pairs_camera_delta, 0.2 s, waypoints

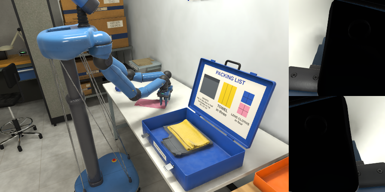R 164 67 1702, 4 90 44, 93 12 -33, 32. L 203 21 1793, 4 90 44, -94 -12 33, 32. Base. Camera 850, -7 -90 -43

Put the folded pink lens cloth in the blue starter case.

R: position x=+0 y=+5 z=+2 rotation rx=+0.1 ry=-0.1 rz=+0.1 | L: position x=+1 y=+4 z=+2 rotation rx=+0.0 ry=-0.1 rz=-0.1 | base forward=+0 left=+0 turn_left=+0.0
